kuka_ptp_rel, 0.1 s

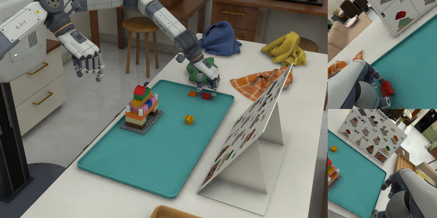R joints 101 45 -74 124 73 -99 77, 479 -140 267, 0 0 -100, 100 -4 0, 30, tips 15 15 124, 15 78 125, 7 43 74, -10 40 66, -21 39 59. L joints 95 43 -118 72 77 -36 40, 712 315 24, 0 0 -100, -100 2 0, 15, tips 15 -26 125, 15 -68 126, 7 -44 74, -10 -40 66, -21 -39 59. Torso joints 599. Camera 1073 -1005 800, -32 78 -53, 92 39 2

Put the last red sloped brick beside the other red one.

R: PTP_REL {A1 -0.10, A2 0.05, A3 -0.06, A4 0.11, A5 -0.11, A6 0.06, A7 0.07}
R: GRIP(30.1)
L: PTP_REL {A1 0.61, A2 0.15, A3 -0.07, A4 0.31, A5 0.34, A6 -0.41, A7 -0.18}
L: GRIP(0.3)
L: SET_thumb({thumb_x 0.5, thumb_y -3.2, thumb_z -1.6})
L: SET_index({index_x 0.5, index_y 3.2, index_z -1.6})
SET_torso({t1 1.0})
